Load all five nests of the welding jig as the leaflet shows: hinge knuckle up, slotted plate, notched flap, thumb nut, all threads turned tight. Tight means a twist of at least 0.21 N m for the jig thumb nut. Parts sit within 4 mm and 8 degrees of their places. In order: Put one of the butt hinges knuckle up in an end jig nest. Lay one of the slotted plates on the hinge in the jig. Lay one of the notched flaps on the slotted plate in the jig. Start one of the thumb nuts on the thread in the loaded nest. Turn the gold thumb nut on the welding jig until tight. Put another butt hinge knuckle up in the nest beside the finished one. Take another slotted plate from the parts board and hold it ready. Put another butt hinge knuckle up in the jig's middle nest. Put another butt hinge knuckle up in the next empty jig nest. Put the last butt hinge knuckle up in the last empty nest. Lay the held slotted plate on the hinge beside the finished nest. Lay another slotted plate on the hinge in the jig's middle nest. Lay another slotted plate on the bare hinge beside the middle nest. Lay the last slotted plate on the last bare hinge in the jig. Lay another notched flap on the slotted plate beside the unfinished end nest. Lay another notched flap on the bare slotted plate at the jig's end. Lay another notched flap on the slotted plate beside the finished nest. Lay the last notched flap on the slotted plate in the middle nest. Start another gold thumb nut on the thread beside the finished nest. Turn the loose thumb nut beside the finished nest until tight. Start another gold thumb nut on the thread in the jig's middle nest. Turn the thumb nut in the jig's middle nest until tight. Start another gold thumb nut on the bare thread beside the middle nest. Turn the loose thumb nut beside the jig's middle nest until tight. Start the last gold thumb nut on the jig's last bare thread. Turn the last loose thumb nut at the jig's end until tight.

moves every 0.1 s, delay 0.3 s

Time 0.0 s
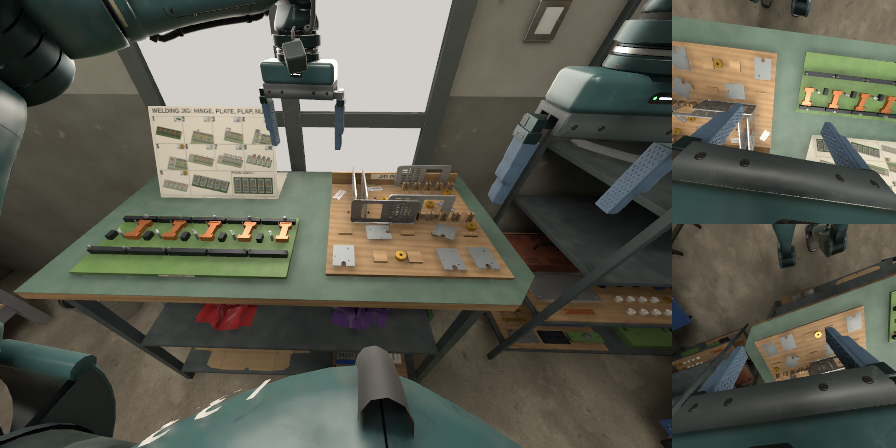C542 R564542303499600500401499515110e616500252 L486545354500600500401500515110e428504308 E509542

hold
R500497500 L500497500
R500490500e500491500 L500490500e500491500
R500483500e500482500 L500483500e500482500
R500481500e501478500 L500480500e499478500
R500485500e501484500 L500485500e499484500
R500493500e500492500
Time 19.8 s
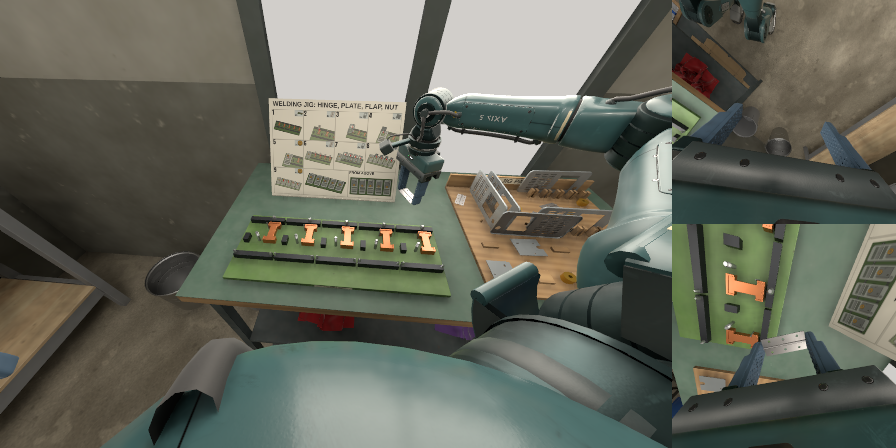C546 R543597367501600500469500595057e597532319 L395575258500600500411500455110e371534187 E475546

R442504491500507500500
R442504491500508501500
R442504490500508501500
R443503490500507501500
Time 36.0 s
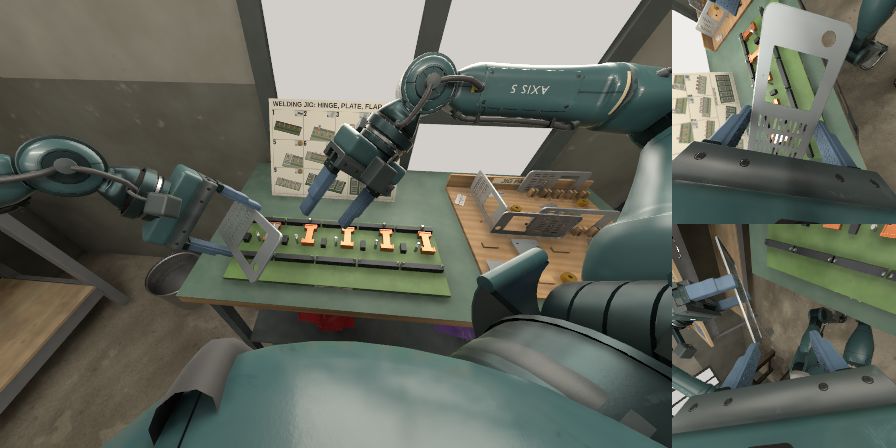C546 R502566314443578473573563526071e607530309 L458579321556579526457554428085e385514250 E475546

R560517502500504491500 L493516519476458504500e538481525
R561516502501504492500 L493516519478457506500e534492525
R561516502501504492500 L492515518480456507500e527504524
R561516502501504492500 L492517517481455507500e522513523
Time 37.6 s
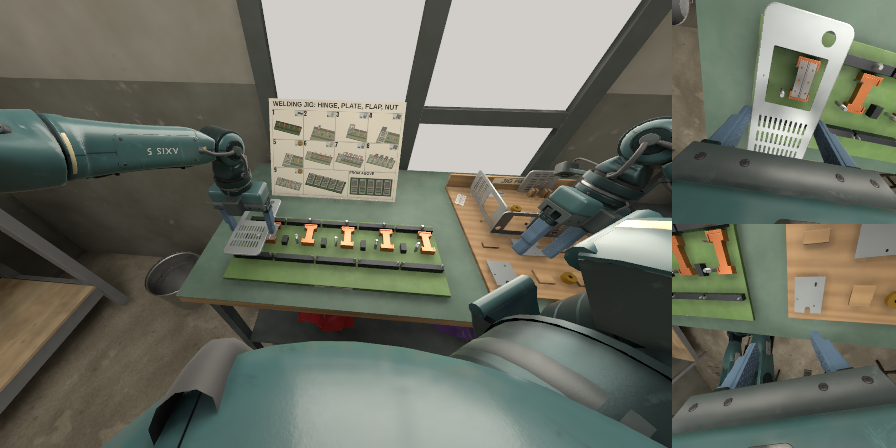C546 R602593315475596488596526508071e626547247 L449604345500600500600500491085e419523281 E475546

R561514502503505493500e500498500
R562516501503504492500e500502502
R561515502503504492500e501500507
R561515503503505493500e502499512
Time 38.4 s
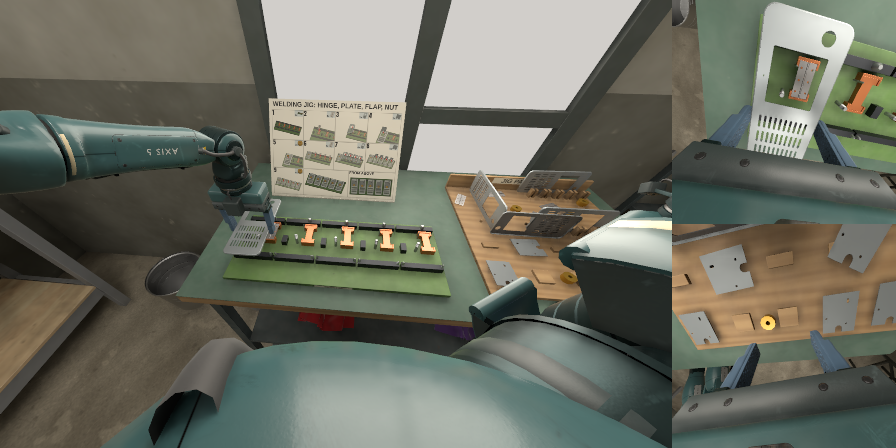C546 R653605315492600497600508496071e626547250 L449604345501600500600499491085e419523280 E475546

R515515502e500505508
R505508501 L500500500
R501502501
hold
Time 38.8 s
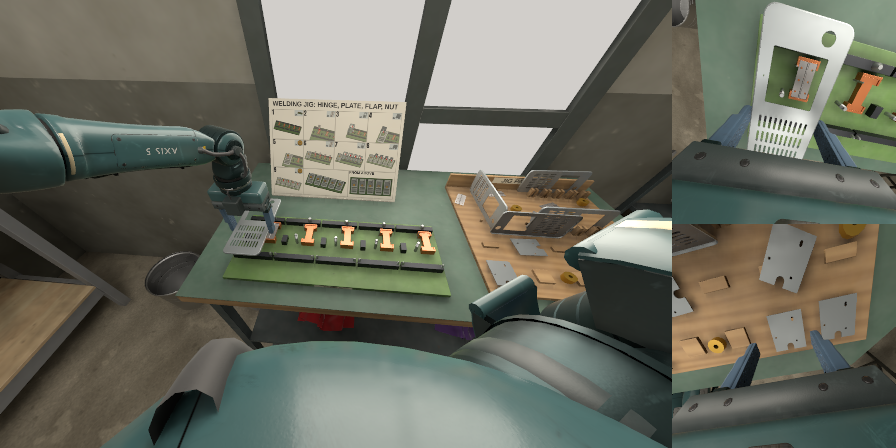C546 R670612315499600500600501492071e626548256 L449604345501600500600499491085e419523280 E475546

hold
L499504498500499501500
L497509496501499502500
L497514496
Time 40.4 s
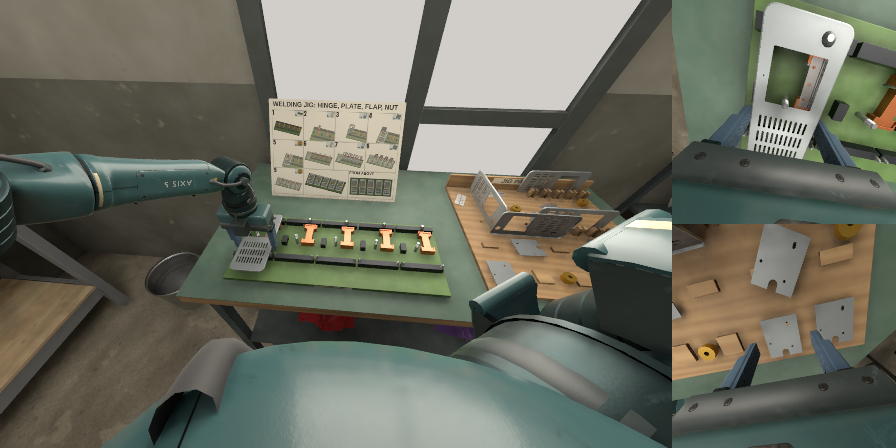C546 R671614315500600500600500492071e626549256 L448619343499600501600501492085e418532282 E475546

hold
hold
L500498500
L500491500
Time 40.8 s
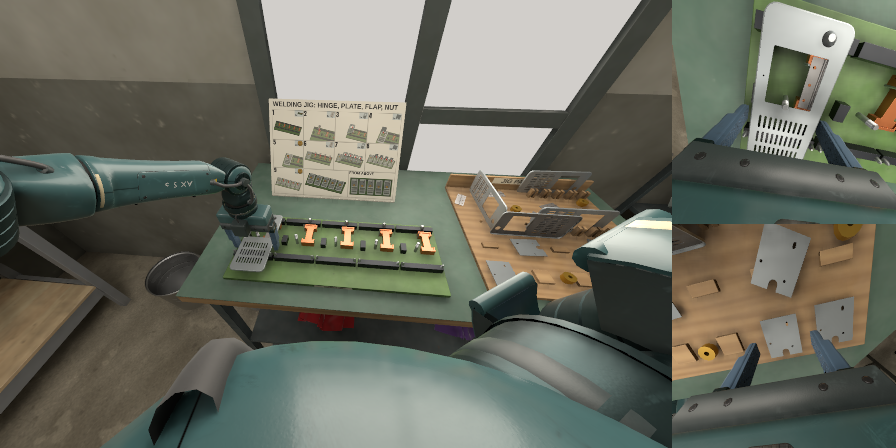C546 R671614315500600500600500492071e626549256 L448619343499600501600501492094e418532282 E475546

L500484500
L500480500
L500480500
L499487501
L500496500
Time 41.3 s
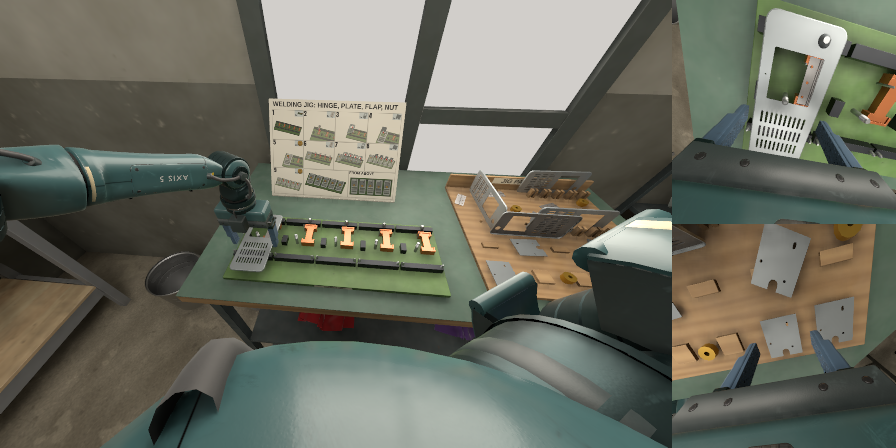C546 R671614315500600500600500492071e626549256 L448614343499600501600501492094e417529281 E475546

L500500500
hold
R500501500500501500500
R498504498
R497508496500501501500
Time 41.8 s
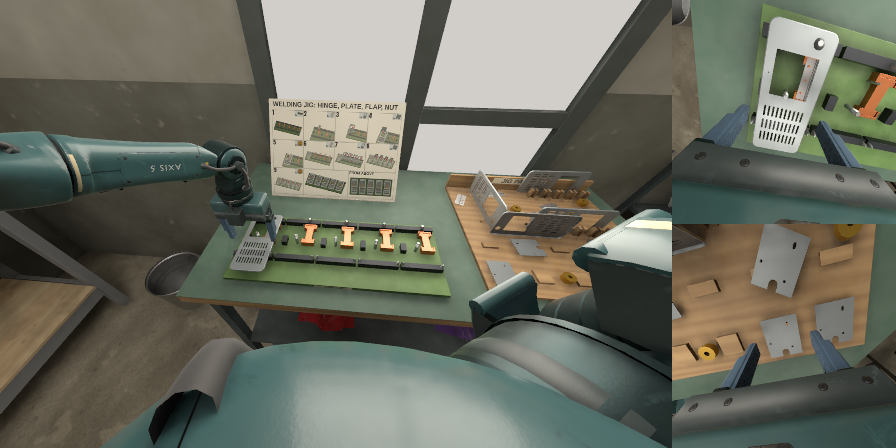C546 R671614315500600500600500492071e626549256 L448610343499600501600501492094e417527281 E475546

R497512496
R499514497
R500513499
R500510499
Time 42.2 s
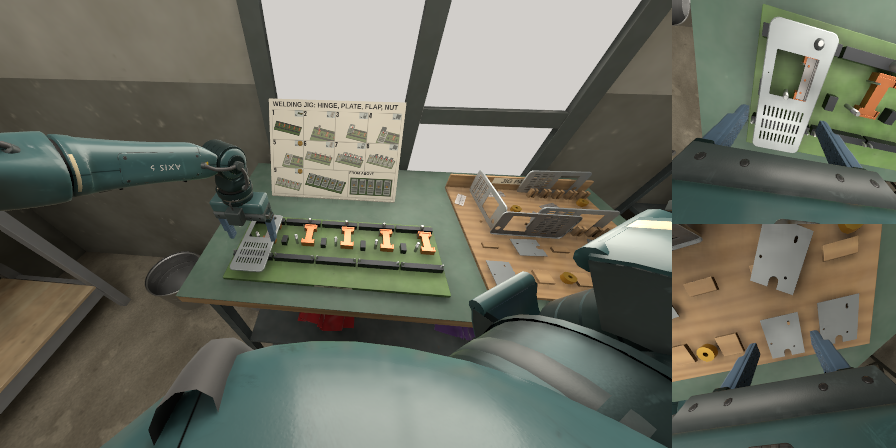C546 R670617314499600500600501491071e626550255 L448610343499600501600501492094e417527281 E475546

R500507500
R500505500
R500503500
hold
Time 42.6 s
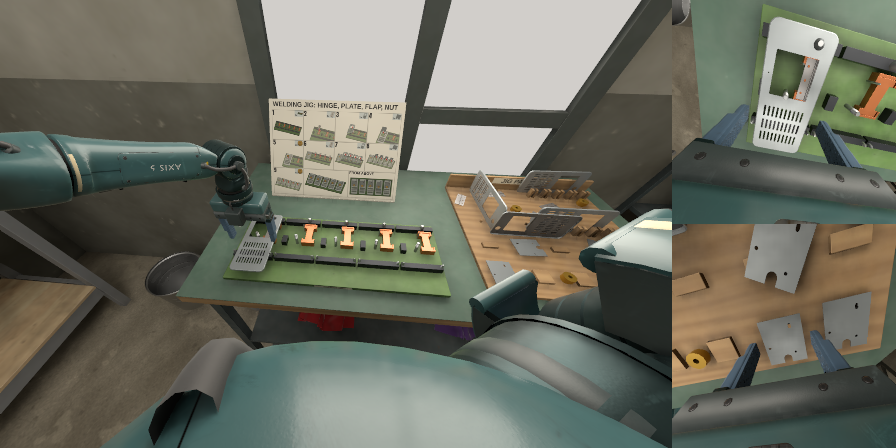C546 R670621314499600500600501490071e626551256 L448610343499600501600501492094e417527281 E475546

hold
R500500500500500500479
hold
hold
hold
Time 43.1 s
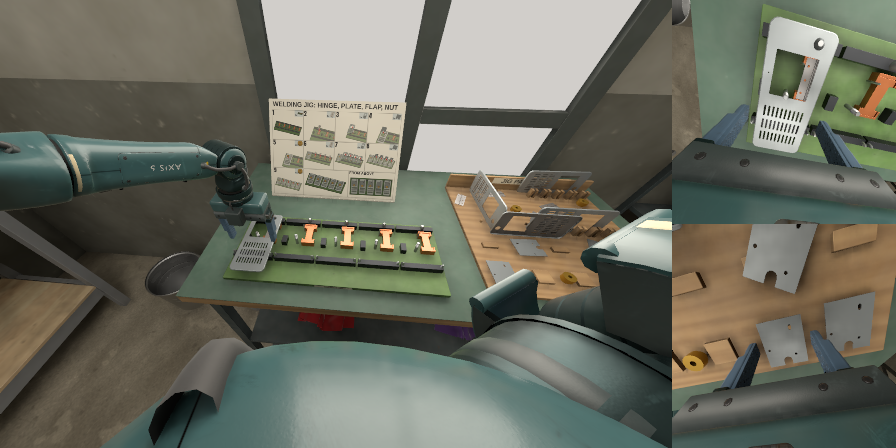C546 R670622314499600500600501491070e626551256 L448610343499600501600501492094e417527281 E475546

hold
hold
R500500500500500500494
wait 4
R500488500 L493495487500499500500
R496476501 L484489474500498500500
R479473503e500494487 L475483462500498500500
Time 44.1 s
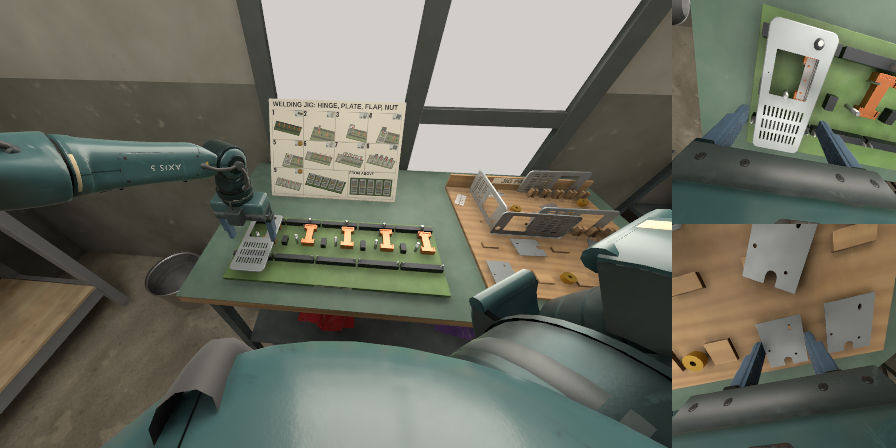C546 R670622314499600500600501490055e626551256 L448610343499600501600501492094e417527281 E475546

R461480507e499498483 L471481454500498500500
R448489510 L470480450500497499500
R443495510 L470480450499497499500e461480457
R441498511 L470480450499497500500e461488454
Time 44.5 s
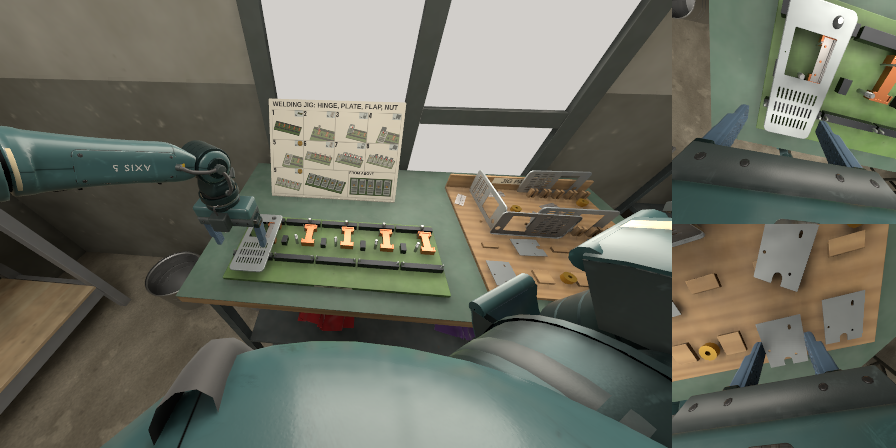C546 R664613315500600500600500491055e626549251 L440605332499600501600501494094e404517271 E475546

R440499511 L470480450499497500500e463492450
R440499511 L469479450499497500500e463499445
R441500510 L469480450499497500500e467503442
R441499511500500501500 L469479451499497500500e469510438
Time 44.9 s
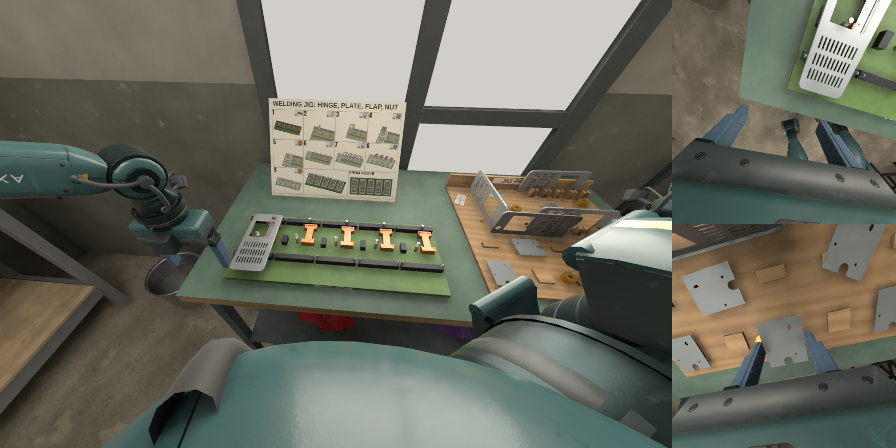C546 R641611320500600500600500491055e626548248 L428597311499600501600501498094e388510251 E475546

R441499511 L469480450499497500500e474515436
R440499511 L468480450499497500500
R441499511e501499528 L469480450499497500500e485526434
R441499511500500501500e500499533 L469480450499497500500
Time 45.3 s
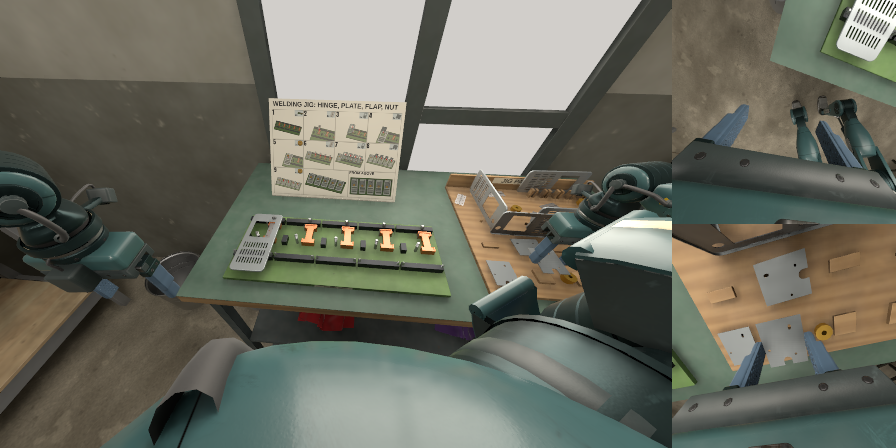C546 R617610324500600500600500490055e626548253 L415588290500600501600500502094e374514225 E475546

R441498511e498498538 L469481451498497500500
R441499510e495496544 L473483458498497500500
R442498511 L479487467
R442499511500500501500 L488493481
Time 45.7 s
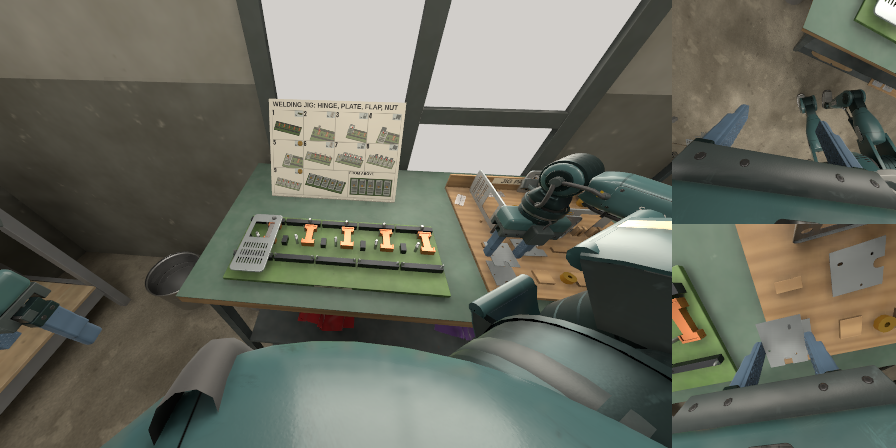C546 R592610330500600500600500490055e626547267 L402580269500600502600500507094e370526197 E475546

R442499510 L495497493
R441499510 L498499499
R441499510
R441498511
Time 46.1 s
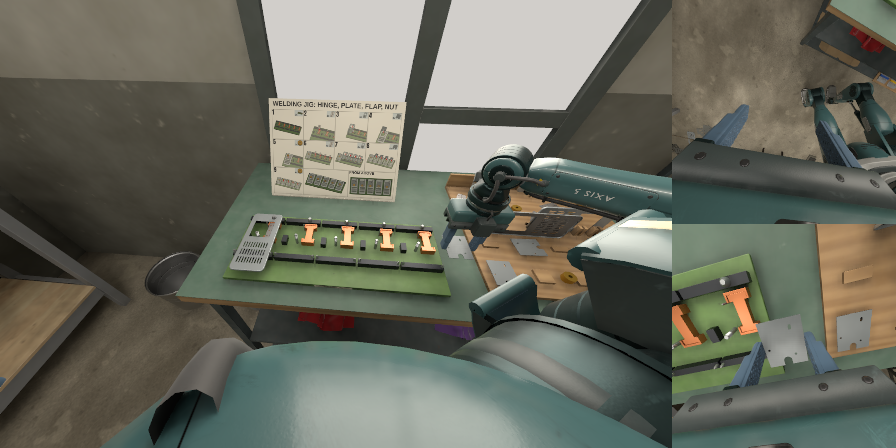C546 R568609334500600500600500490055e621543288 L395575258500600501600500508094e372533187 E475546

R442498511e460489550
R442499510e455488547
R442498510500499501500e452490542
R442498510e452494536
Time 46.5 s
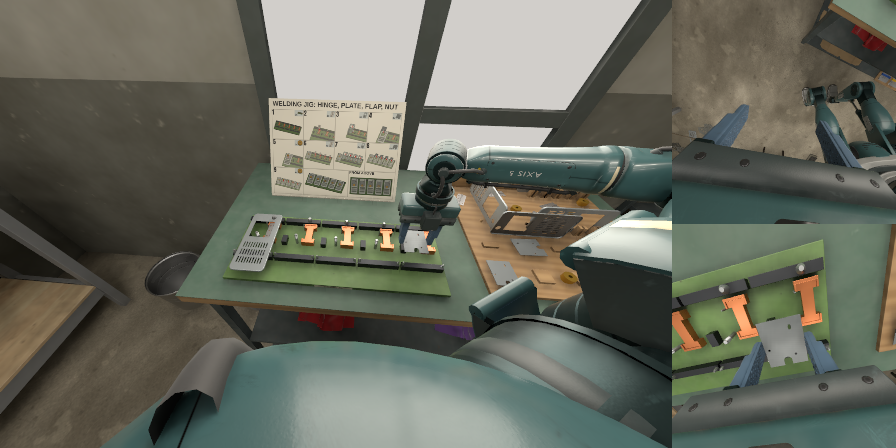C546 R543609339501600500600499490055e607539311 L395575258500600500600500508094e372533187 E475546

R442498511e448494532
R442499511
R441498511
R442499511
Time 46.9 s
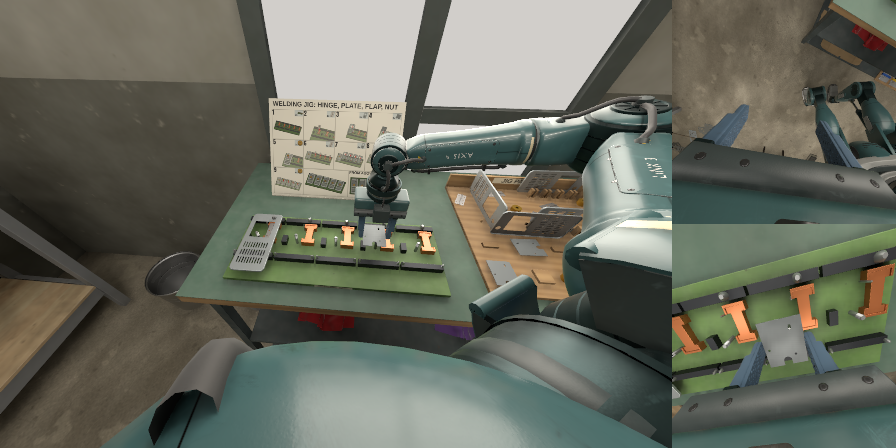C546 R519608344500600500600500491055e586536327 L395575258500600500600500508094e372533187 E475546

R442499511
R442498511
R442498511
R442499511
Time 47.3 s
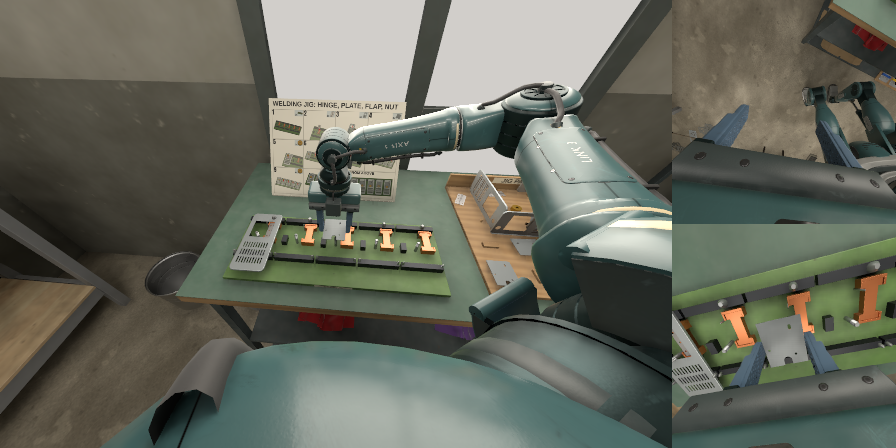C546 R494607349500600500600500491055e562536335 L395575258500600500600500508094e372533187 E475546

R442499511
R442499511
R445499512
R460506509
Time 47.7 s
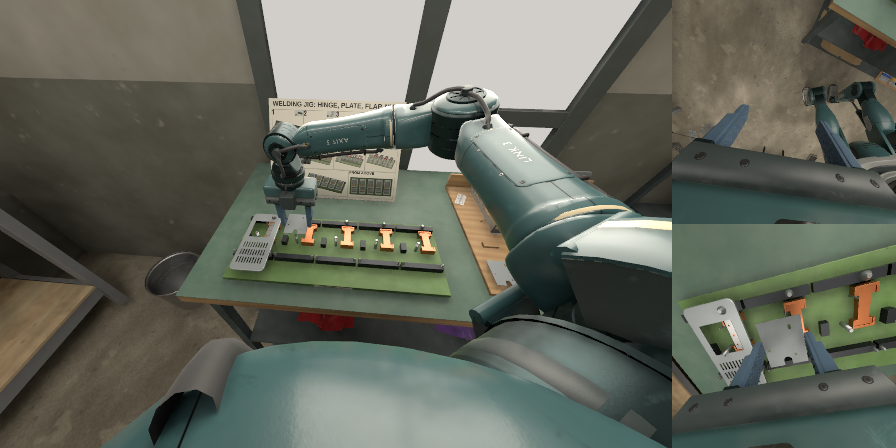C546 R470607354500600499600500491055e537538335 L395575258500600500600500508094e372533187 E475546

R478512505
R492510503
R498504502
hold
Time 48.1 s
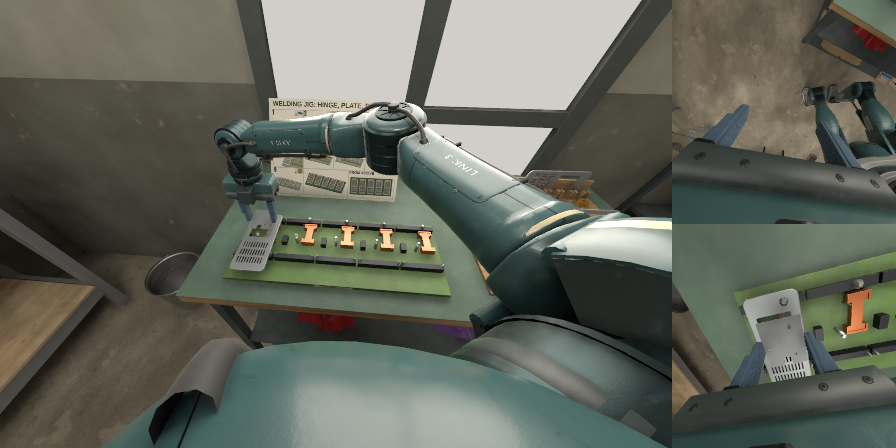C546 R450608357500600500600500491055e518542329 L395575258500600500600500508094e372533187 E475546

hold
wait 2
R501499501
hold
hold
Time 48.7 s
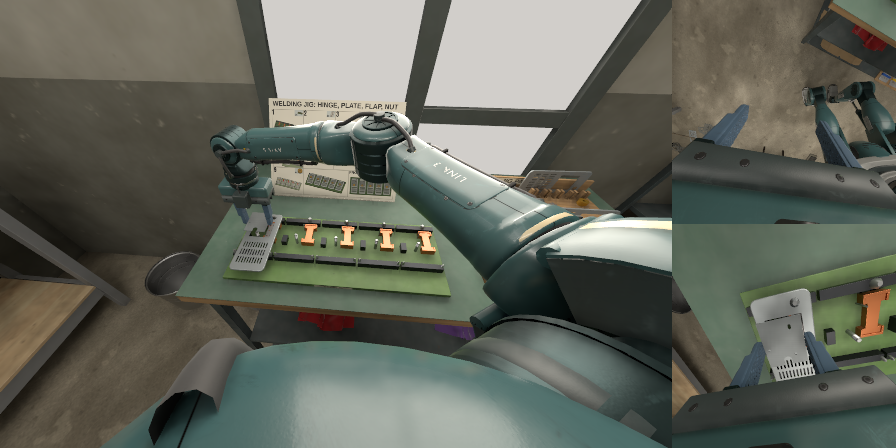C546 R449610358500600500600500491055e517543329 L395575258500600500600500508094e372533187 E475546

R500500500
hold
R500501500
R499505499500500499500
R499510498500501498500
R499511499
R500510500
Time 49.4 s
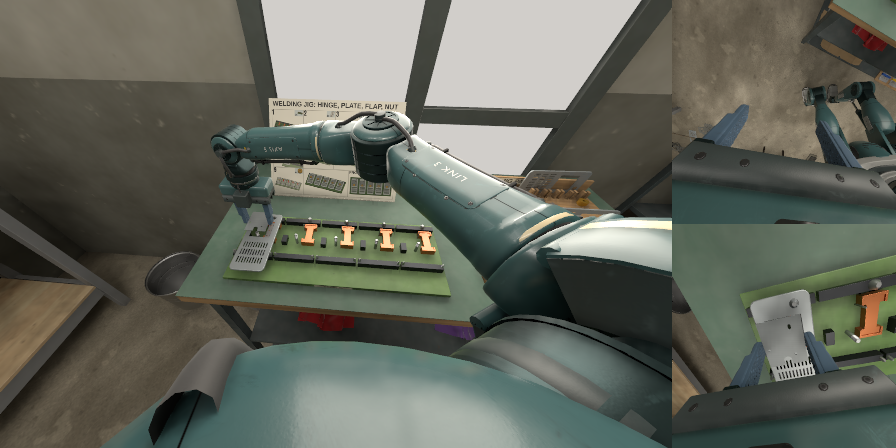C546 R449610358500600500600500491055e516543329 L395575258500600500600500509094e372533187 E475546

R501508500
R500507500
R500505500
R500503500
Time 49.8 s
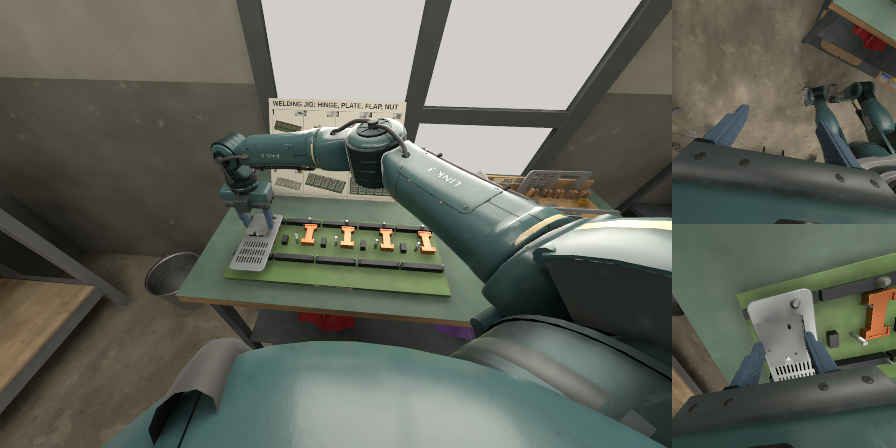C546 R449614358502600500600498490055e515546328 L395575258500600500600500509094e372533187 E475546

hold
R500501500500500500510
R500501500500500500509
hold
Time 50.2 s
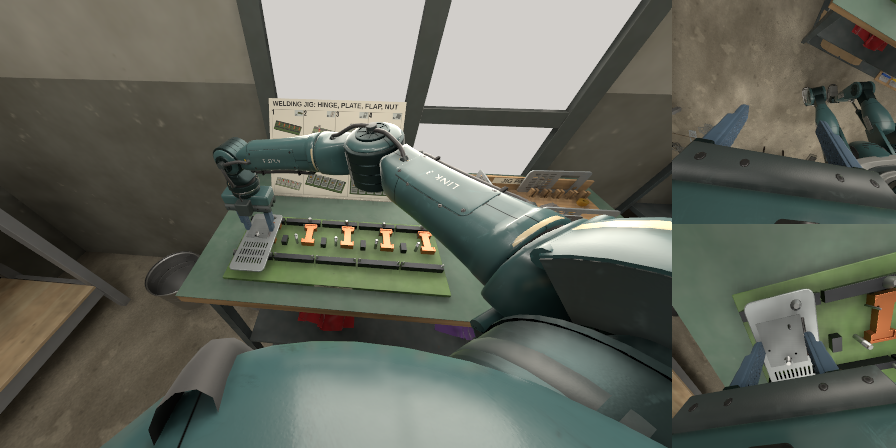C546 R449616358502600500600498490055e515547328 L395575258500600500600500508094e372533187 E475546

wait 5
R500501499
hold
hold
R500488499
R503476498500499500478
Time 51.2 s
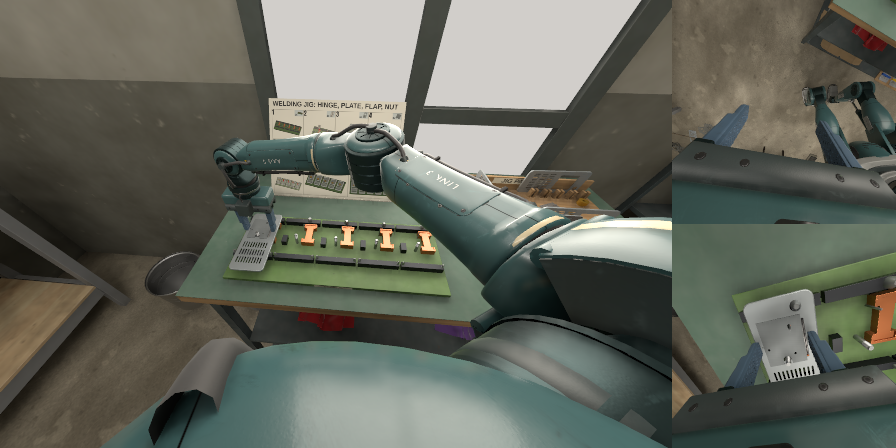C546 R449616358501600500599499490064e515547328 L395575258500600500600500508094e372533187 E475546

R519471497500496500500
R537478494500491500500
R551487491500488500500
R558496489499487500500e561486513
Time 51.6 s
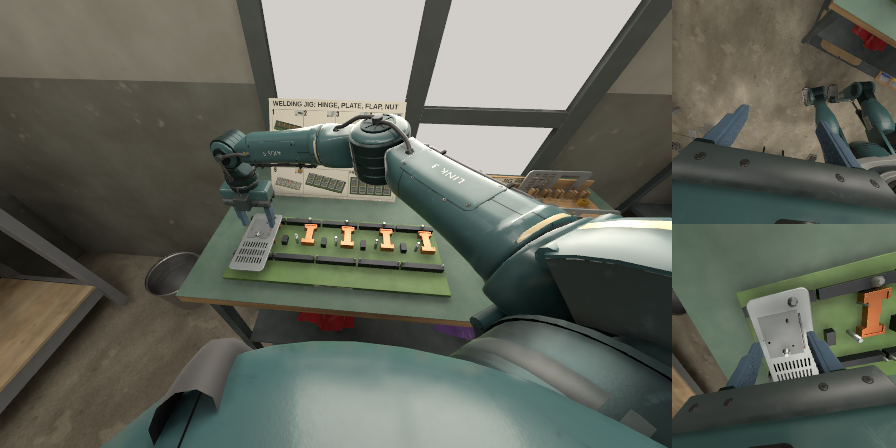C546 R452609357501600500600499493053e520542330 L395575258500600500600500509094e372533187 E475546

R561501488499486500500e561491508
R561501488499486500500
R561501487499486499500
R561501488500485499500
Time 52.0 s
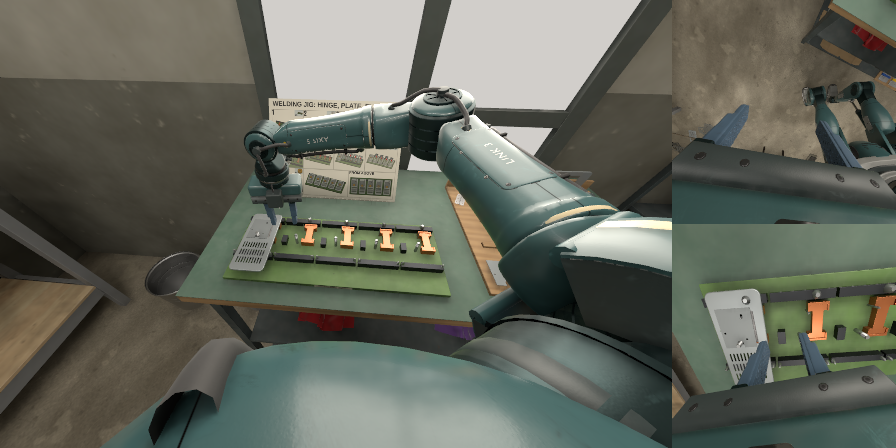C546 R474606352501600501599499511042e545536336 L395575258500600500600500508094e372533187 E475546

R562502488500485500500
R562502488499486500500
R561501488499486499500
R561501489500486499500
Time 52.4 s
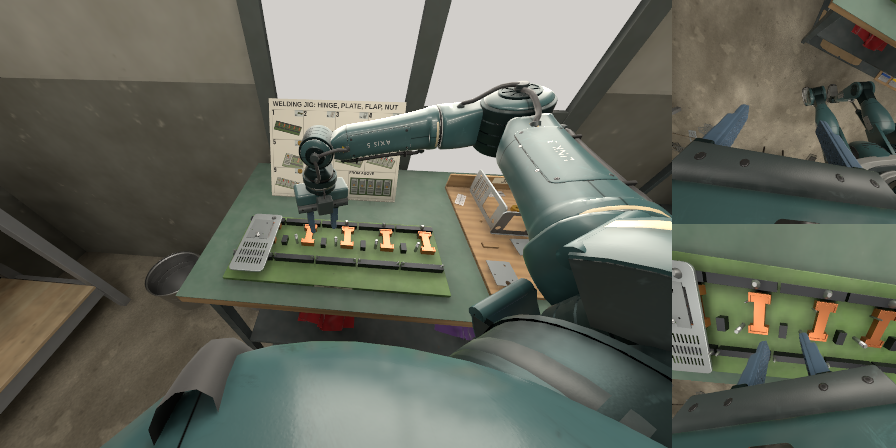C546 R500606347501600501595499531042e571536333 L395575258500600500600500509094e372533187 E475546

R561501489500486500500
R561502488499486500500
R561501488500486499500
R560501488500486499500
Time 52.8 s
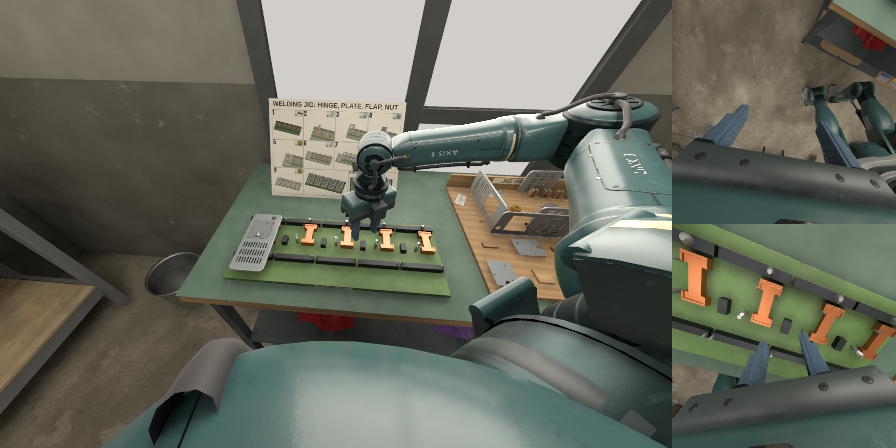C546 R525607341500600501587499550042e595538321 L395575258500600500600500509094e372533187 E475546

R560501489500486499500
R560501489500486499500
R561501489500486499500
R561501488500486499500e522512441
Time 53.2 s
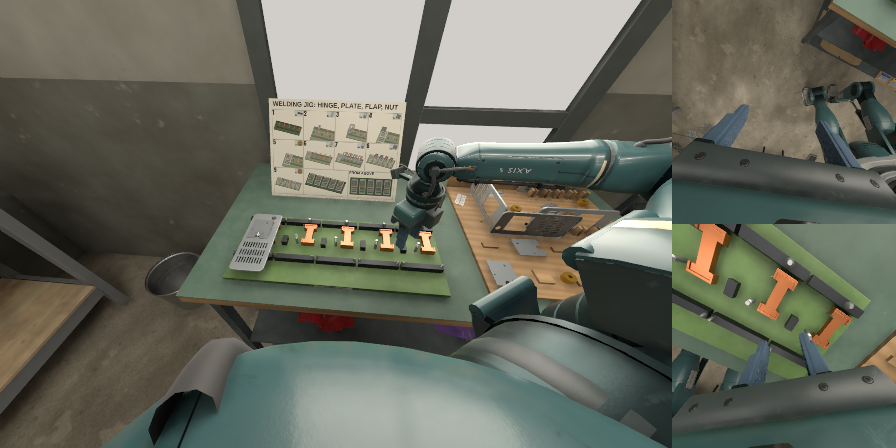C546 R550608336500600500575499566042e614541301 L395575258500600500600500509094e372533187 E475546

R561502488499485499500e517513442
R560502489500485500500e511510445
R560501489500486499500e507506449
R560501488500486499500e503505454
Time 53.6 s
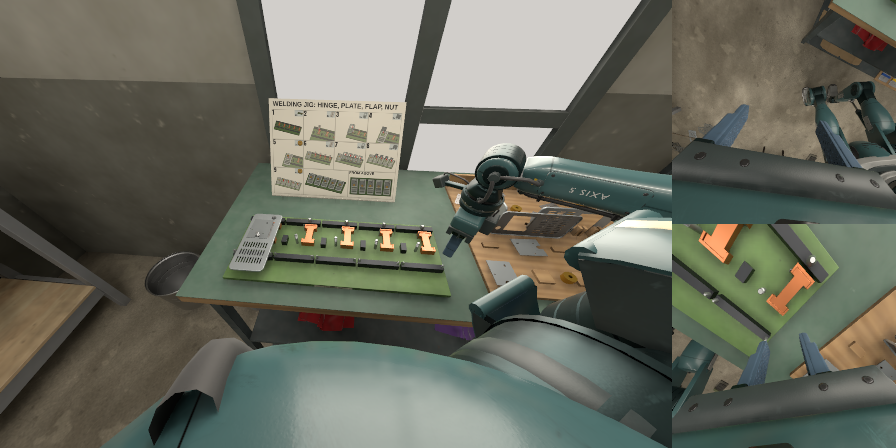C546 R575608331500600500560500580042e625546275 L395575258500600500600500509094e372533187 E475546

R560501489500486499500e500504461
R561501488499486499500e499501466
R561501488499485499500e498499473
R561501488500485499500e497501478
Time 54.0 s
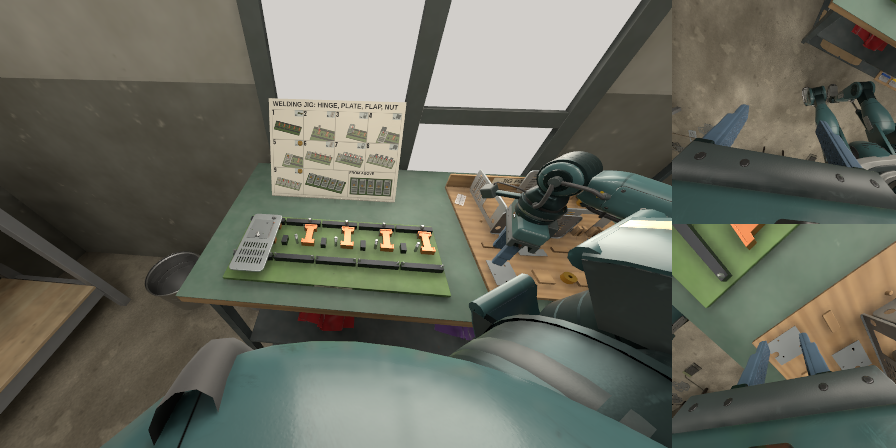C546 R600609325500600500542500591042e626548256 L395575258500600500600500509094e372533187 E475546

R560501489500485499500e498499484
R557503489500486499500e498500489
R542508492500490499500
R524513495500495500500
